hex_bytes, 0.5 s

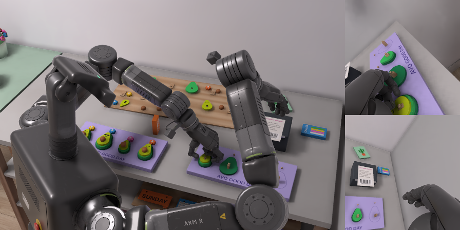R 198 707 849, 0 100 0, 83 0 56, 96, tips 15 -12 123, 21 106 124, 4 106 125, -13 107 122, -28 104 102. L 73 1007 992, 0 100 1, -93 -1 36, 25, tips 17 -19 107, 16 -75 108, 6 -43 74, -10 -40 66, -21 -39 60. Base. Camera 1034, -2 63 77, 100 3 0

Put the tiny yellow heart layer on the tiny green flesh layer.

8008008008008008000008008008008008008008008008008008008008008008007E283870D7FD8057A9BB8800800800800800800800800800800800800800800800800800800
